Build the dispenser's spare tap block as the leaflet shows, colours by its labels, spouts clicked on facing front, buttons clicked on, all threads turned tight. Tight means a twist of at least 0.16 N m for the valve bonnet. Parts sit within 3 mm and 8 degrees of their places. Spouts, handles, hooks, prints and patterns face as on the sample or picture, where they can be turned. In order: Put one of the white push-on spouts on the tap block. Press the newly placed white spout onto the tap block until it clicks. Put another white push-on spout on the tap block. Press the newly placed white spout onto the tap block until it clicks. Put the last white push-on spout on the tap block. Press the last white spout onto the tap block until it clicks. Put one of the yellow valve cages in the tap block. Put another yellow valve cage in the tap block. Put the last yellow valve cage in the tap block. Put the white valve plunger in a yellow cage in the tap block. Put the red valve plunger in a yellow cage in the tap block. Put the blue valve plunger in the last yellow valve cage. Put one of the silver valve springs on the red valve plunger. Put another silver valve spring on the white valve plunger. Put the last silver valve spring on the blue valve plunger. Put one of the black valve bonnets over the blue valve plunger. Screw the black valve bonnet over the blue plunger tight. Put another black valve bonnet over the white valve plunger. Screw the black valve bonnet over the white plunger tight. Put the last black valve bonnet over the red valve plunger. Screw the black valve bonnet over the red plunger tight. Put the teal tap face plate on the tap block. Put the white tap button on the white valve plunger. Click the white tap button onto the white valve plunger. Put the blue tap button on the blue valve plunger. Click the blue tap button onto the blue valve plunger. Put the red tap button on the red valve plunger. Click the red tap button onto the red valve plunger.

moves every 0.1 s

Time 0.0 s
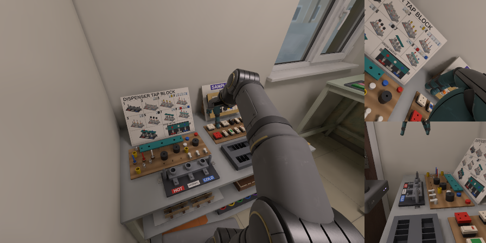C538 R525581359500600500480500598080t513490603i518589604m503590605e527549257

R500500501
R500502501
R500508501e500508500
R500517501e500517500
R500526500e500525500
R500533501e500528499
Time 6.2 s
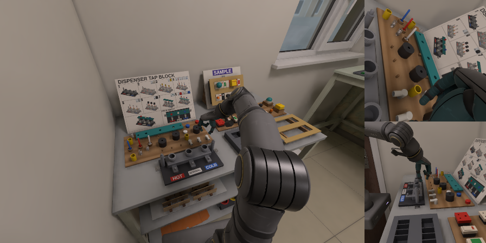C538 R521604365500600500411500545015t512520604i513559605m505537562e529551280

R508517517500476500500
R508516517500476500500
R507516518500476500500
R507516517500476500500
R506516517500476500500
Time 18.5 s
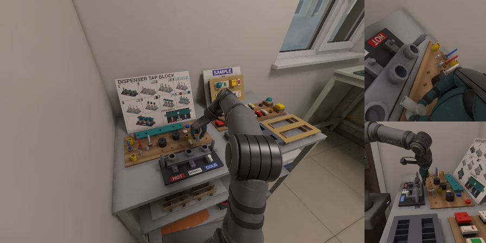C538 R511611360500600501401501486005t513526605i513552606m506537558e529554289

R485497439
R487502446
R490509457
R493517471
R496520484
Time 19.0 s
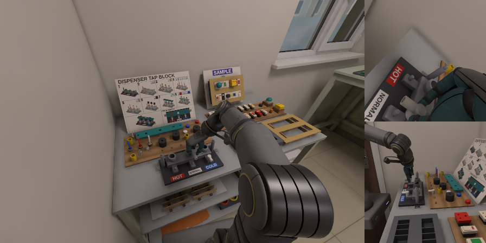C538 R506613339500600500401500485005t513526605i513552606m506537558e528549269

R498518494
hold
hold
R500501500
hold
hold
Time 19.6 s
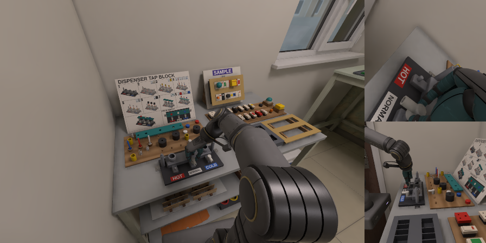C538 R505617337500600500401500485005t513526605i513552606m506537558e528549269

hold
R500500501
R500501501
R500503501
R501505501
R501507501
R501507501
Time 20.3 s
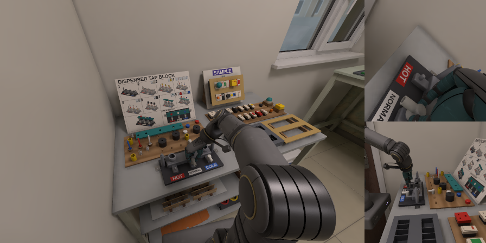C538 R505619337500600500401500485005t513526605i513552606m506537558e528549270

R500507501
R500506501
hold
hold
hold
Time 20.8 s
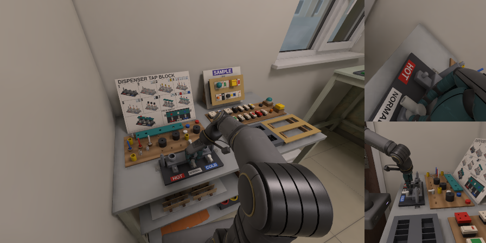C538 R505621337500600500401500485005t513526605i513552606m506537558e528549270

Rt500503499i500496499
Rt500501500i500499500
R500501500t500499500i500501500
Rt500499500i500501500
Rt500498500i500502500
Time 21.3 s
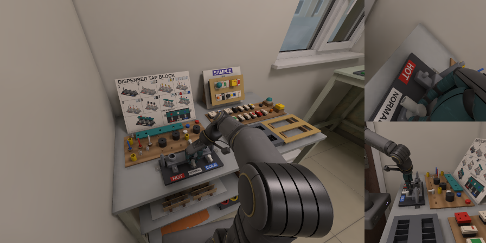C538 R505621337500600500401500485008t513525605i513553606m506537558e528549270

Rt500498500i500503500
Rt500495500i500507500m500500501
Ri500505500m500500502
Rt500497500m500499503
Ri500500499
Rm500500502
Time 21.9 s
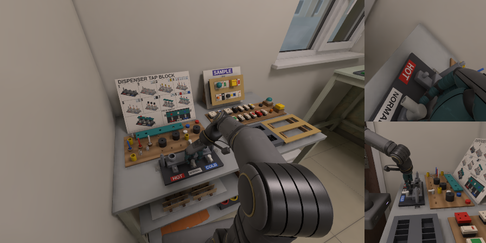C538 R505621337500600500401500485015t513520605i513558605m506536561e528549270

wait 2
R501498501
R501496501
R501488501
R500482500
R496481500
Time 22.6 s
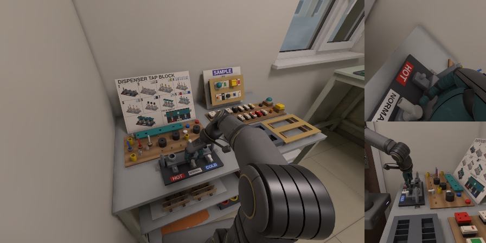C538 R505618337500600500401500485015t513520605i513558605m506537562e528549269

R492487499500499499500
R486495499
R483501499
R486502500
R492502500
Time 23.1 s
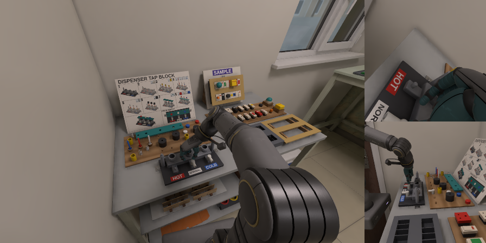C538 R500616336501600500401501484015t513520605i513558605m506537562e527549268

hold
hold
hold
R501503500
R501507500
R500511500
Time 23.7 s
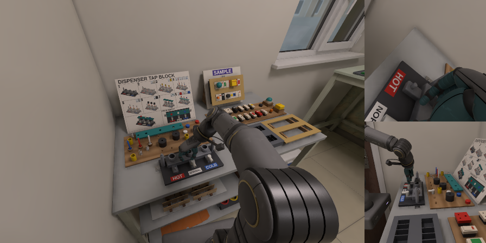C538 R500617336501600500401501485015t513520605i513558605m506537562e527549268

R500511500
R500511500
hold
hold
Rt500501500
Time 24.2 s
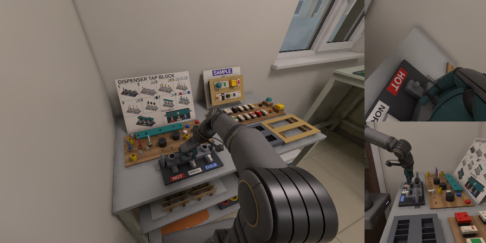C538 R500618336502600501401502485015t512520604i513558605m506537562e527549269

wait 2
R500500501499500502500t500500501
R500490502i500501500
R500473507t501500501
R502459515
R504470532
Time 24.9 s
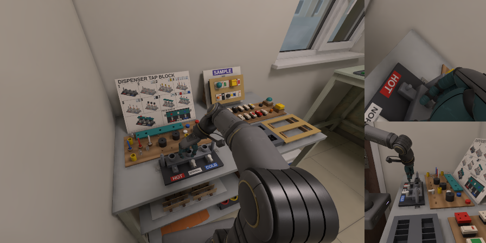C538 R500611338500600500401500485016t513520605i513559605m506537562e527549269

R507492549
R508514560
R508523564
R508525560
R507525555e497525553
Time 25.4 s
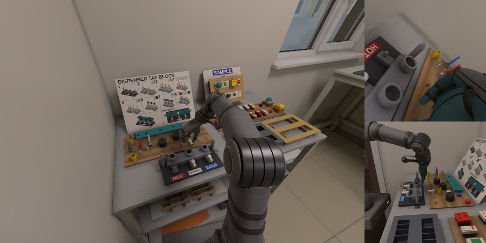C538 R502613360500600499401500484016t513520605i513559605m506537562e527554290

R505524540
R503522525
R501515511
hold
hold
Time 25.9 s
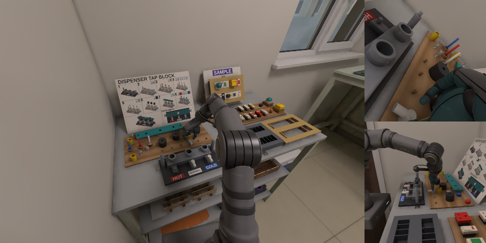C538 R504621371500600500401500485016t513520605i513559605m506537562e526560301

hold
hold
R501505501t500506499i500496500
R501510501500501500500
R501515500t500506500i500496500
R501515500i500496500
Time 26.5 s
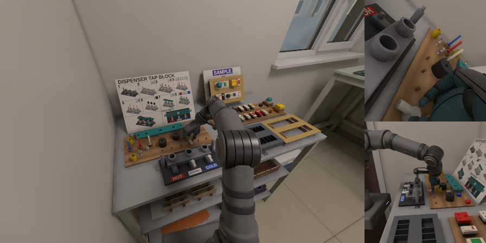C538 R504624371500600500401500485008t513526604i513555605m506537562e526561302

R501511500500501500500t500503500i500496500
Rt500504500i500496500
R500502500t500501500i500499500
Rt500504499i500497499m500500499
Rm500500498
Rt500505499i500495499m500500497
hold
Rm500500498
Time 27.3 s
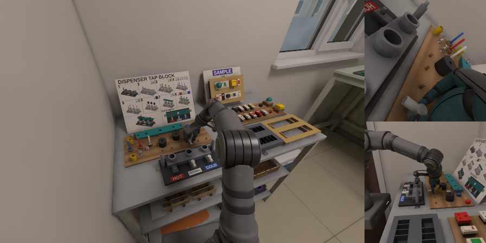C538 R504626371500600500401500486005t513527605i513553605m506537559e526561302

R500495500
R500487500
R498474495
R494462485
R488460469
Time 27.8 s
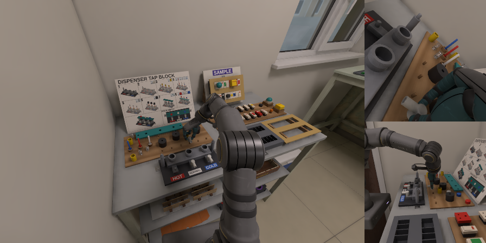C538 R503618368500600500401500486005t513527605i513553606m506537558e526559299

R481469453
R477481442500499500500
R474489437
R475492437
R476494440
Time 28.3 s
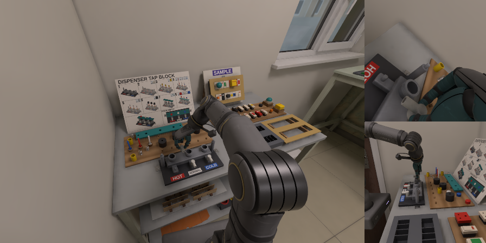C538 R493610344500600501401500486005t513527605i513553606m506537558e526550277

R480500448
R484510459
R489518473
R494523485
R498519494
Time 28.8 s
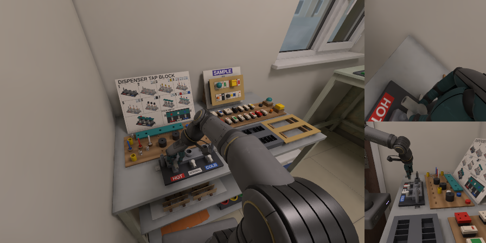C538 R487615330500600500401500486005t513527605i513553606m506537558e527548263

R499512499
R500505500
hold
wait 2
R500501501
R500503501
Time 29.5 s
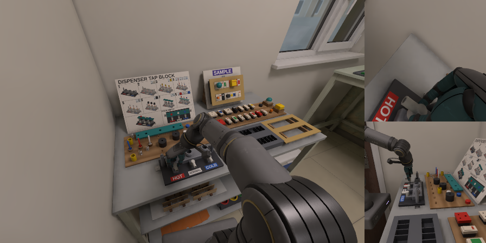C538 R487618330500600500401500485005t513527605i513553606m506537558e527548263

R500505501
R500507501
R501507501
R501507501
R501506501
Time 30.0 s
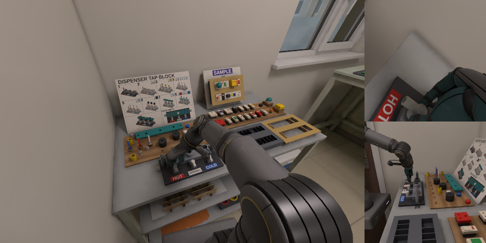C538 R487620330500600500401500485005t513527605i513553606m506537558e527548264

hold
hold
R500500500
hold
hold
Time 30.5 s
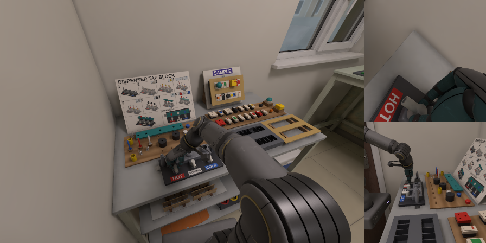C538 R487621330500600500401500486005t513527605i513553606m506537558e527548265

Rt500503499i501497499
Rt500501500i500499500
R500501501t500499500i500501500
Rt500499500i500501500
Rt500498500i500502500
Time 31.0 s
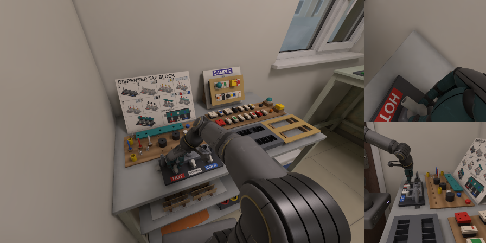C538 R487621330500600500401500486007t513526605i513554606m506537558e527548265

Rt500497500i500503500
Rt500494500i500506500m500500501
Ri500504500m500500502
Rm500499503
Rm500500503
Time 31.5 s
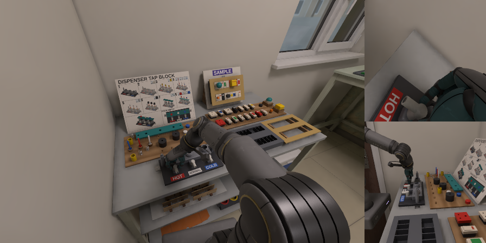C538 R487622330500600500401500485015t513520605i513559606m506536561e527548265

hold
R501498500t500500499
R501495500
R501487500
R500481501
R496481501
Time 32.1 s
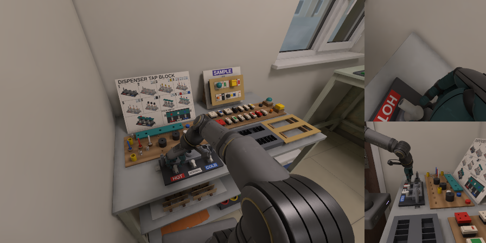C538 R487618330500600500401500485015t513520604i513559606m506537562e527548264

R491487500
R485496500
R482501500
hold
R493501501i500499500
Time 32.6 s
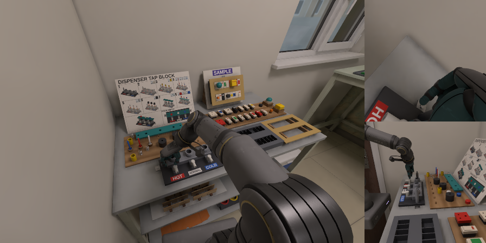C538 R482616330500600500401500485015t513520604i513559606m506537562e527548264

hold
hold
hold
R500504500
R500508500
R500511500
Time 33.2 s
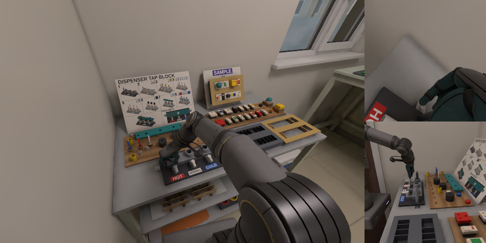C538 R481617330500600500401500486015t513520604i513558606m506537562e527548264

R500511500
R500510500t500500501
R500510500
hold
hold
